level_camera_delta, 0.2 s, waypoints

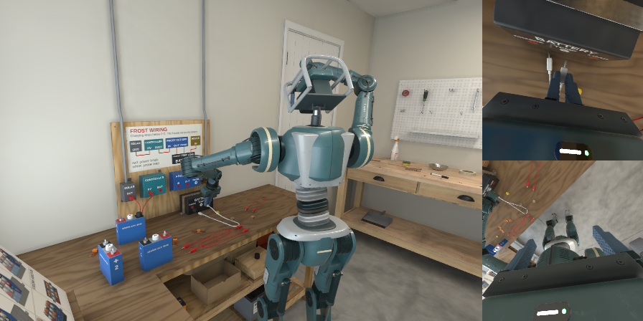R 324 16 1363, 0 100 0, 97 0 26, 110. L -182 586 1397, -24 94 25, 74 1 68, 11. Base. Camera 654, 1 22 97, 100 -3 0

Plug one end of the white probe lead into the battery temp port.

R500500500 L499507500500500500489 B500500500
